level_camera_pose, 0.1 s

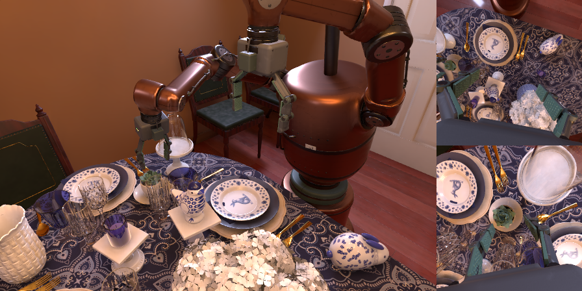R -242 555 790, -13 98 17, 82 1 57, 80. L 86 305 588, 0 100 0, 63 0 -78, 138. Camera 723, -2 54 84, 100 3 0
R440639447487598517582501557080 L522576397500600500563500422138

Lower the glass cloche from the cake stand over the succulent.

R446623450481596520576501565080
